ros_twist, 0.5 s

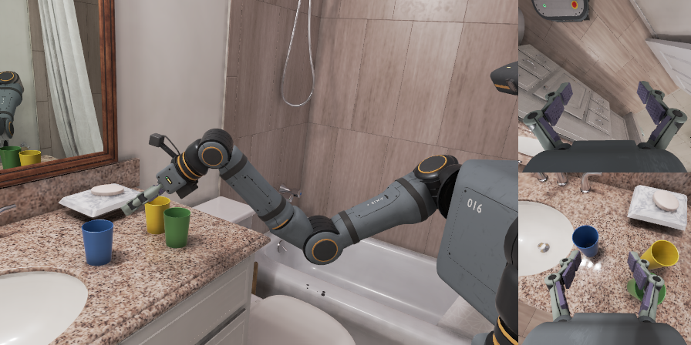R 727 -338 139, 67 -35 -65, -46 -89 0, 81. L 402 338 143, 0 0 -100, 0 100 0, 106. Camera 660 517 484, -22 -93 -29, -98 20 8

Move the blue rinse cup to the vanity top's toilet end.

right_twist: {linear: {x: 0.041, y: 0.049, z: -0.022}, angular: {x: 0.04, y: 0.09, z: -0.05}}
right_gripper: {position: 0.081}
left_twist: {linear: {x: 0.000, y: 0.000, z: 0.000}, angular: {x: 0.00, y: 0.00, z: 0.00}}
left_gripper: {position: 0.106}
